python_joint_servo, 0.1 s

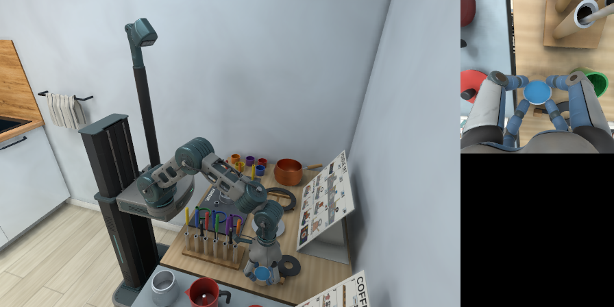R joints 55 -42 40 83 0 57 -61, 599 -239 892, -1 0 -100, 68 74 -1, 53, tips 0 -36 157, 36 0 158, 0 36 157, -36 0 157. Torso joints 592. Base. Camera 656 -794 1671, -26 83 -49, 95 30 0
arm.servo_j([0.958, -0.733, 0.702, 1.445, 0.005, 1.000, -1.059])
arm.gripper.move(0.053)
arm.move_thumb(0.000, -0.036, 0.157)
arm.move_index(0.036, 0.000, 0.158)
arm.move_middle(0.000, 0.036, 0.157)
arm.move_ring(-0.036, 0.000, 0.157)
torso.move(0.592)
base.move(0.000, 0.000, 0.000)

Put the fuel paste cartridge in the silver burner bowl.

arm.servo_j([0.939, -0.708, 0.656, 1.406, 0.007, 1.086, -1.066])
arm.gripper.move(0.038)
arm.move_thumb(0.000, -0.028, 0.155)
arm.move_index(0.022, 0.000, 0.153)
arm.move_middle(0.000, 0.024, 0.153)
arm.move_ring(-0.022, 0.000, 0.153)
